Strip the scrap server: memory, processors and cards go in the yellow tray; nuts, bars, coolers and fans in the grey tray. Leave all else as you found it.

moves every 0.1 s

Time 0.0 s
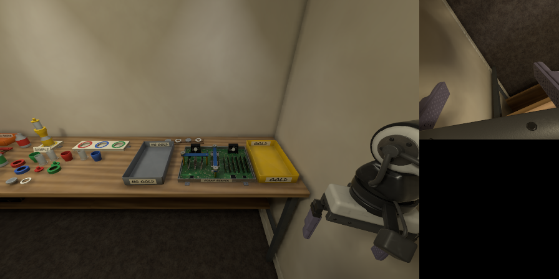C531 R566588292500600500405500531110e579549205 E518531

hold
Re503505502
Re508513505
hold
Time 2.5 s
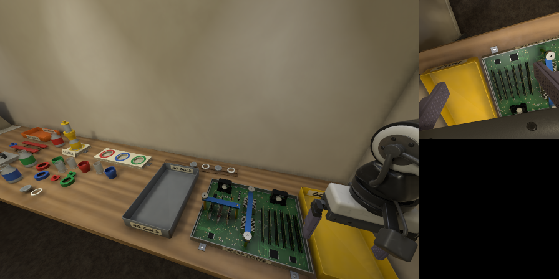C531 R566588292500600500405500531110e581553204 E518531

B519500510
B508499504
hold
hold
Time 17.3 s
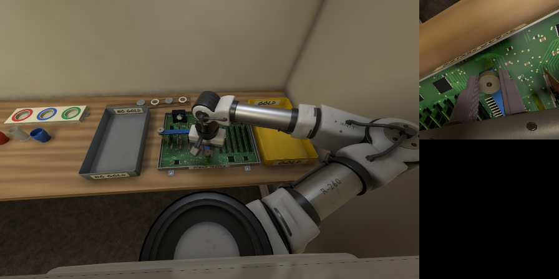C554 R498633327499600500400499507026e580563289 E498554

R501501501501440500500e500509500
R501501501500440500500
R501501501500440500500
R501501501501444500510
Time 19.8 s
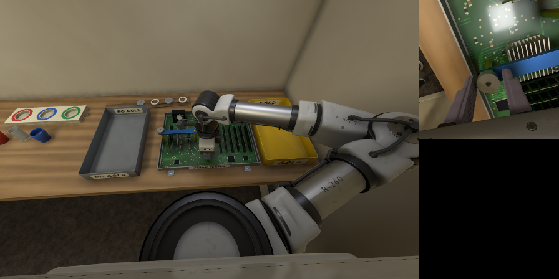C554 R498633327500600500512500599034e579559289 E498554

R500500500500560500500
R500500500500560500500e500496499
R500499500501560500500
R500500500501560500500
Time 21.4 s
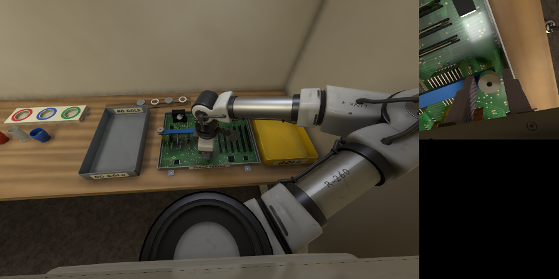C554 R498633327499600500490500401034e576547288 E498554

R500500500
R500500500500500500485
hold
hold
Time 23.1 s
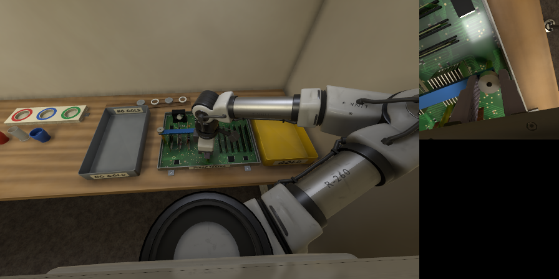C554 R498633327500600500498500400026e576547288 E498554

R500500500500441500500
R500500500500440500500
R500500500500440500500
R500500500500440500500
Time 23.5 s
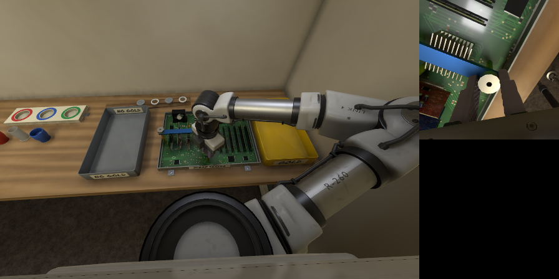C554 R498632327499600500572500431026e577551288 E498554

R500500500500440500500
R500500500500440500500
R500500500500440500500
R501500500501440500500
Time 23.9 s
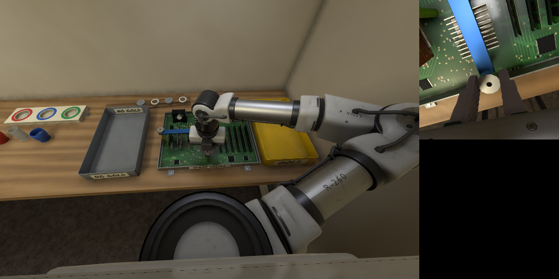C554 R498632327499600500600501506026e578554288 E498554

R501500500501440500500
R501500500500440500500
R501500500500440499500
R501500500500440499500
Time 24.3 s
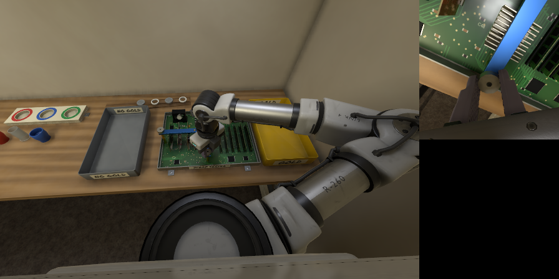C554 R498632327499600500563501578026e579557288 E498554

R501500500500440499500
R501500500500440500500
R501500500501440500500
R501500500501440500500
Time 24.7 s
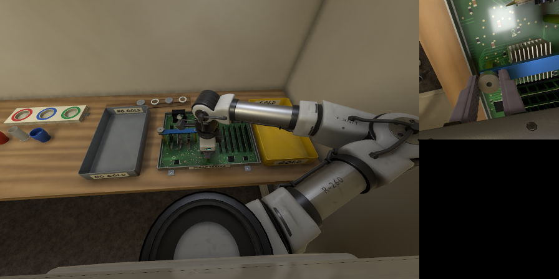C554 R498632327499600500485500599026e579560288 E498554

R501500500501440500500
R501500500500440500500
R501500501501440500500
R501500501501440500500
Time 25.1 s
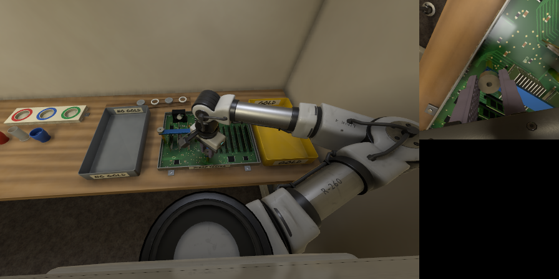C554 R498632327499600500417500556026e580562288 E498554

R501500501501440500500
R501500501500440500500
R501501501500440500500
R501501501501440500500
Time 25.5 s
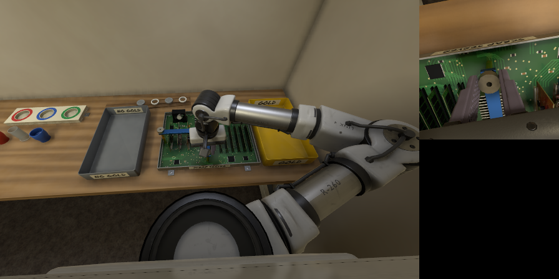C554 R498632327499600500403499476026e580564289 E498554

R501501501501440500500
R501501501500444500510
R501501501500463499508
R501501501500484500500
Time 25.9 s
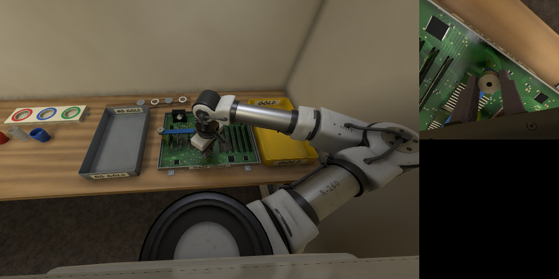C554 R498632327500600500443499418026e580566289 E498554

hold
hold
hold
hold
hold
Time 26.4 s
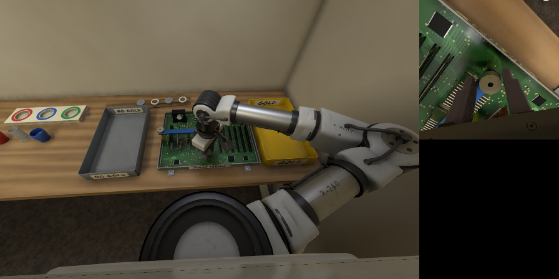C554 R498633327499600500445499417034e580566288 E498554

hold
R500500500500523500500
R500500500500546500500
R500500499500559500500e499497500
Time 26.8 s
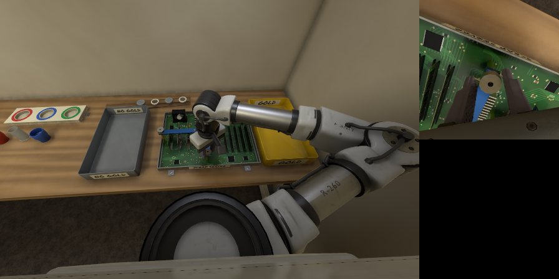C554 R498633327499600500417499444034e580565288 E498554

R500499500500560500500
R500499500500560500500
R500500500500560500500
R499500500500560500500e499497501
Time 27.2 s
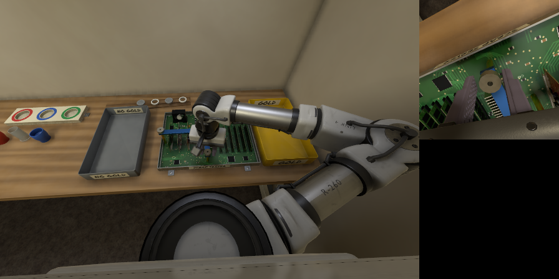C554 R498633327500600500403500524034e580563288 E498554

R499500500500560500500
R500500500500560500500
R501500500500560500500
R500500500500560500500
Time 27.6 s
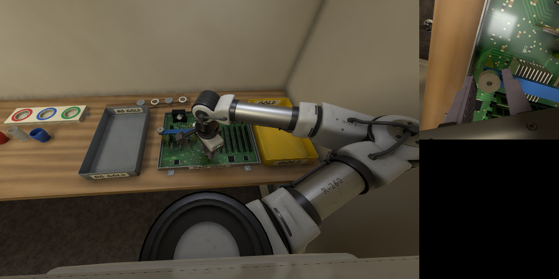C554 R498632327500600500452500588034e579561288 E498554

R500500500500560500500e501496499
R500500500500560501500
R500500500500560501500
R500500500500560500500
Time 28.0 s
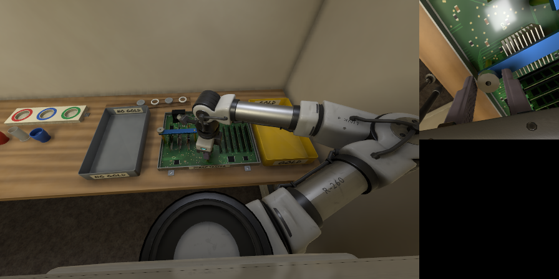C554 R498633327499600500532500595034e579559288 E498554

R500500500500560500500
R500500500500560500500e498493500
R500499500500560500500
R500499500500560500500
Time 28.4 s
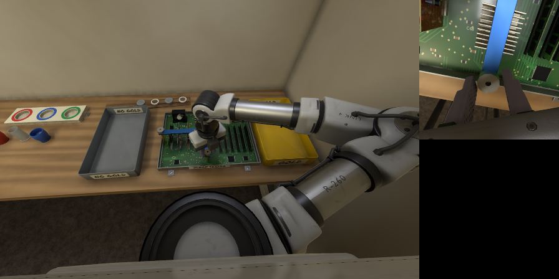C554 R498632327500600500592500540034e578556288 E498554

R500500500500560500500e498494500
R500500500500560500500
R499500500500560500500
R500500500500560500500
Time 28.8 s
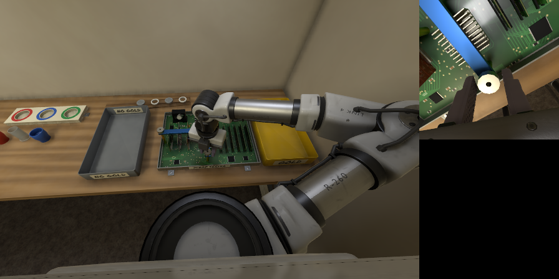C554 R498632327500600500591500459034e577552288 E498554

R500500500500560500500e498492500
R500500500500560500500
R500500500500560500500
R500500500500560500500
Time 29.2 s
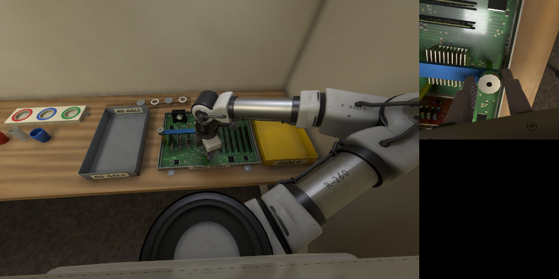C554 R498632327500600500532500405034e576549288 E498554

R500499500500556500500
R500500500500537500500e500496499
R500500500
hold
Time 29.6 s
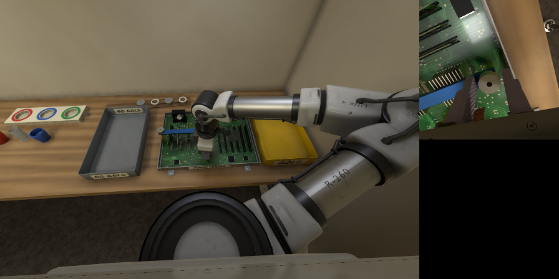C554 R498632327500600500489500401034e575546288 E498554

R500500500500500500485
hold
R500500500
hold
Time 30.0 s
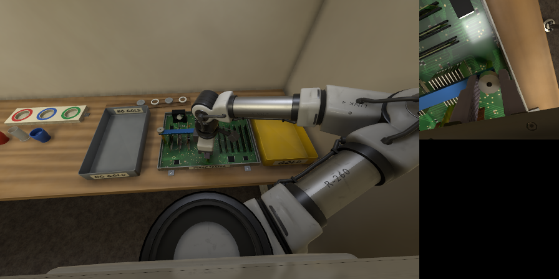C554 R498632327500600500489500401025e575546288 E498554

hold
hold
R500500500500477500500
R500500500500454500500
R500500500500441500500
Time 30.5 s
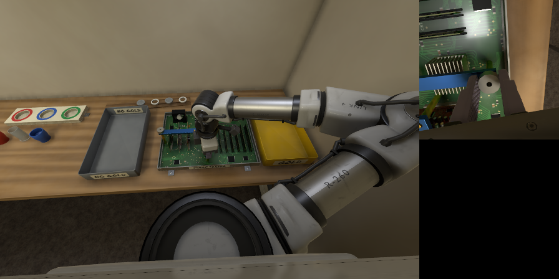C554 R498632327500600500528500404025e576548288 E498554

R500500500500440500500
R500500500500440500500
R500500500500440500500
R500500500500440500500
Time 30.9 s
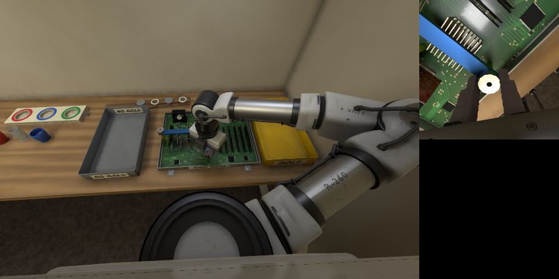C554 R498632327500600500590500456025e577551288 E498554

R500500500500440500500
R500500499500440500500
R501500499500440500500
R501500499500440500500
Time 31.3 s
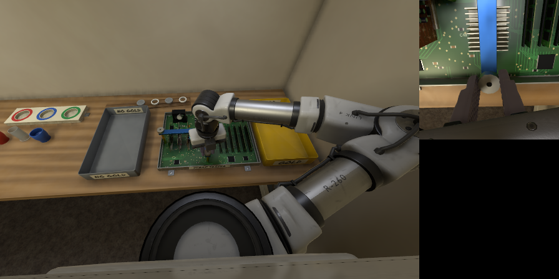C554 R498632327499600500593501536025e578555288 E498554

R501500499500440500500
R501500500500440499500
R501500500500440499500
R501500500500440500500
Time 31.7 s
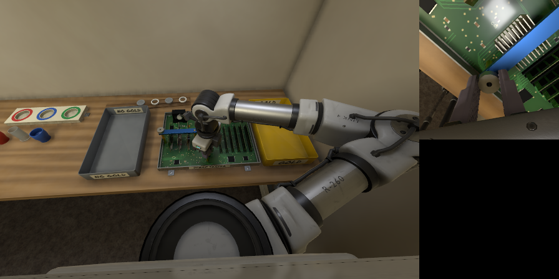C554 R498632327499600500536500593025e579558288 E498554

R502500500500440500500
R502500500500440500500
R502500500501440499500
R502500500501440499500
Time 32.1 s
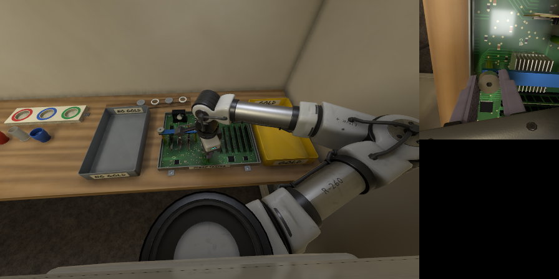C554 R498632327499600500455500589025e579560288 E498554

R502500501500440500500
R501500501500440500500
R501500501501440500500
R501500501501440500500
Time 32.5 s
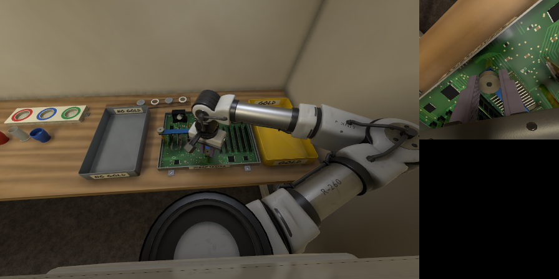C554 R498632327499600500404499527025e580563288 E498554

R501500501501440500500
R501500501501440500500
R501500501501440500500
R501500501500440500500
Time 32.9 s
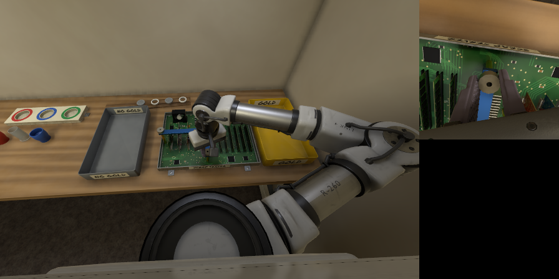C554 R498632327499600500415499448025e580565288 E498554

R501500501500444499510
R501500501501463499509
R500501501501484500500
hold
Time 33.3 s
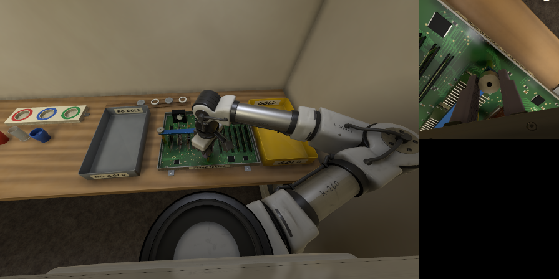C554 R498632327499600500445500416028e580566288 E498554

R500501501500500500500
R500500500
hold
hold
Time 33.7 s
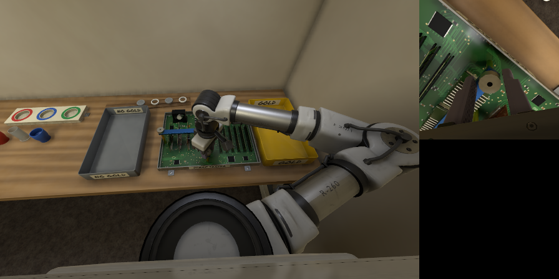C554 R498632327500600500445500416034e580566288 E498554

hold
R500500500500523500500
R500500500500546500500e500499500
R500500500500559500500
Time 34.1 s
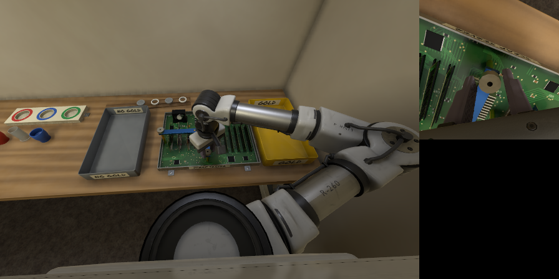C554 R498632327500600500417500444034e580565288 E498554

R500500500500559500500
R500500500500559500500
R500500500500560500500
R500500500500560500500e500498500
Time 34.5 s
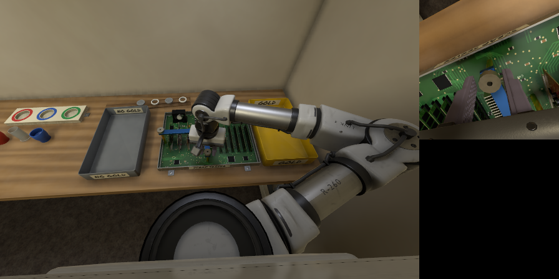C554 R498632327500600500403500523034e580563288 E498554

R500500500500560500500
R500500500500559501500
R500500500500559500500
R500500500500560500500
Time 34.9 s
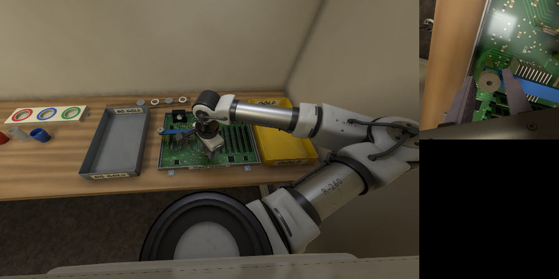C554 R498632327500600500450500587034e579562288 E498554

R500500500500560500500
R500500500500560500500e500496499
R500500500500559500500
R500500500500559500500
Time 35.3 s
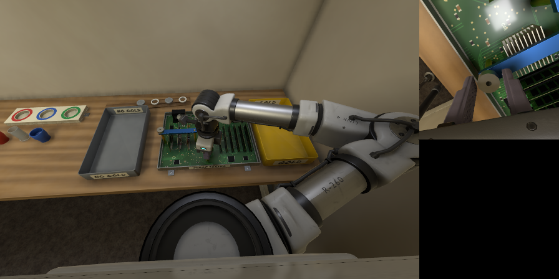C554 R498632327500600500530500595034e579559288 E498554

R500500500500559500500
R500500500500560500500e500494499
R500500500500560500500
R500500500500560500500
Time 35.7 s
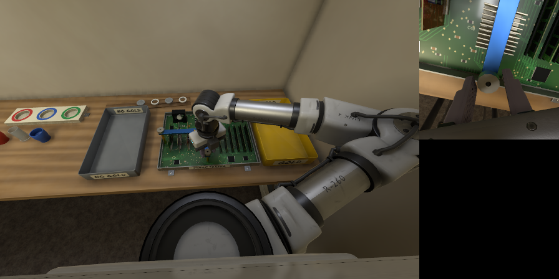C554 R498632327500600500591501542034e578556288 E498554

R500500500500559500500
R499500500500559500500e499495500
R500500500500559500500
R500500500500560500500
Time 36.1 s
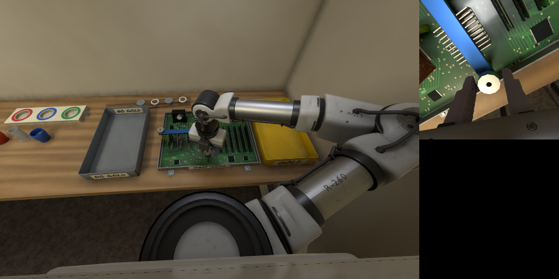C554 R498632327499600500593500463034e578554288 E498554

R500500500500560500500
R500500500500560500500
R500500500500559500500e497492500
R500500500500559500500
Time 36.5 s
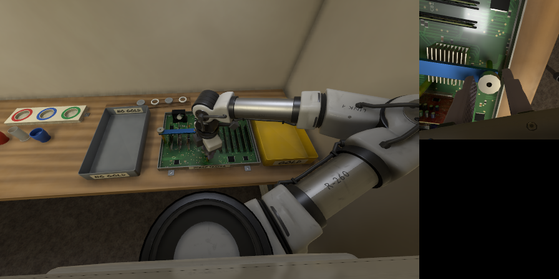C554 R498632327499600500536500407034e577549288 E498554

R500500500500556500500
R500500500500537500500
R500500500500516500500
hold
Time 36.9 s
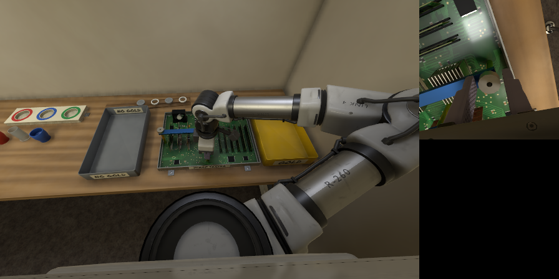C554 R498632327500600500493500400034e576546288 E498554

R500500500500500500485
hold
hold
hold
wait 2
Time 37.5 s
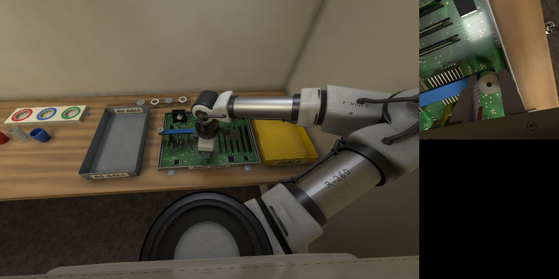C554 R498632327500600500493500400025e575546288 E498554

hold
R500500500500500500493
R500500500500500500504
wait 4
R500500500500477500500
R500500500500454500500
R500499500500441500500
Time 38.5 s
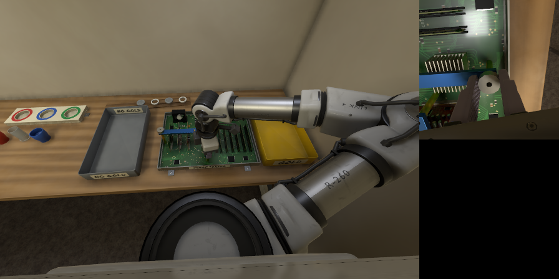C554 R498632327500600500532500405025e576548288 E498554

R500499500500441500500
R500499500500441500500
R500499500500441500500
R500499500500440500500
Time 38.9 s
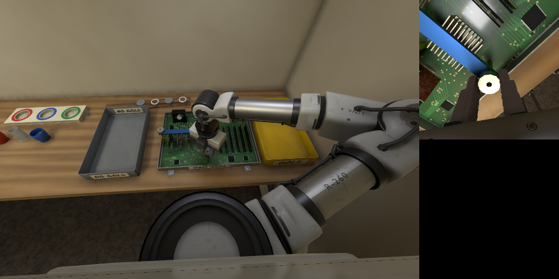C554 R498632327499600500591500459025e577551288 E498554

R500499500500440500500
R500499500500441500500
R501499500500441500500
R501498500500440500500
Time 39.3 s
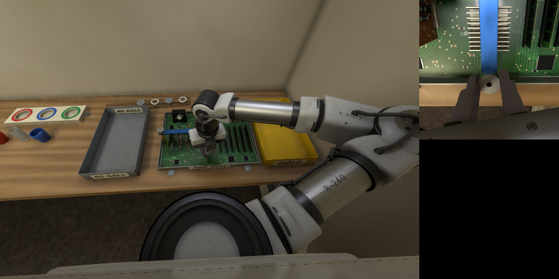C554 R498632327499600500592501539025e578555288 E498554

R501498500501440500500
R501498500501441500500
R501498500500441500500
R501498500500441499500
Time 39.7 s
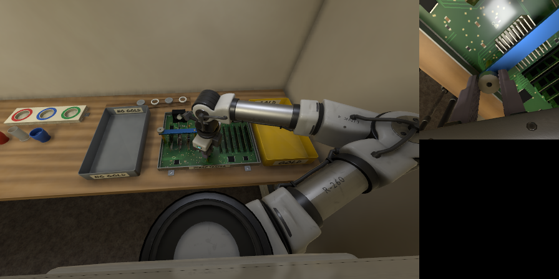C554 R498632327499600500535501594025e579558288 E498554

R501498500501440499500
R501498500500440500500
R501498500500440500500
R501498500500441500500
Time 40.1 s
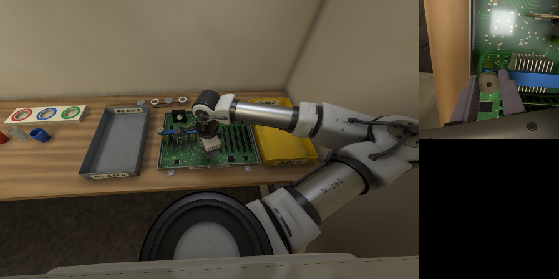C554 R498632327499600500454500589025e579561288 E498554

R501497500501441500500
R501497501501441500500
R501497501501440500500
R501497501501440499500
